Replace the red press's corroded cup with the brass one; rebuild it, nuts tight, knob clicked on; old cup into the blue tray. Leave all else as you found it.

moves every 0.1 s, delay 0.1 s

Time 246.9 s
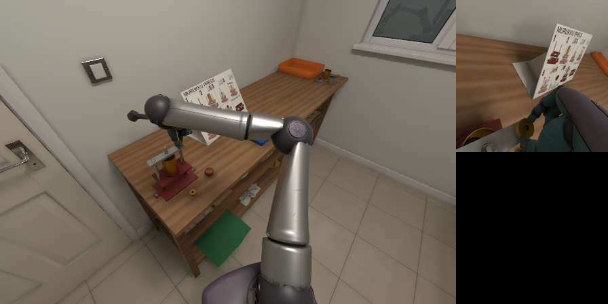C544 R455616382501600500506500600012t514528624i515564625m507545563r490543556l478542551e542573337

R500499499t512526491i503480493
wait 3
Rt505515496i501489497
Rt501503500i500498500
Rt500498500i500502500
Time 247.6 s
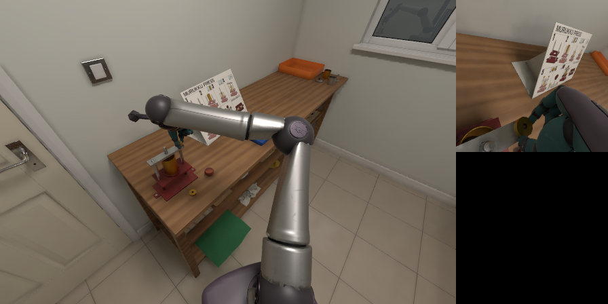C544 R455616382501600499507500600012t516527624i515563625m507545562r490543556l478542551e542573337

Rt501497500i500503500
Rt501493500i500508500m500500502r500499501l500499501
Ri500509500r501497503
Ri500506500m500498507r500498506l501498505
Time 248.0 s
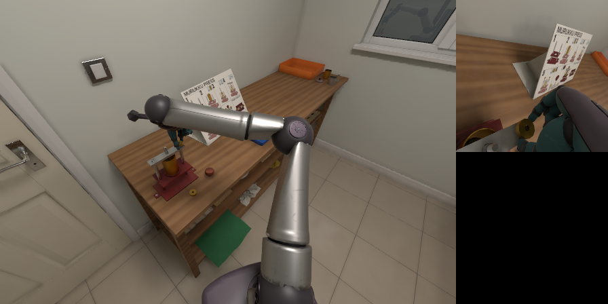C544 R455616382501600500507500600024t516520625i515572625m507545564r490540558l478541552e542573336

Rt499500500m500498508r500499504l501499503
Rm499499507r500500503l501499505
Rm499500505r500500502l500499504
Rr500500502l500499504
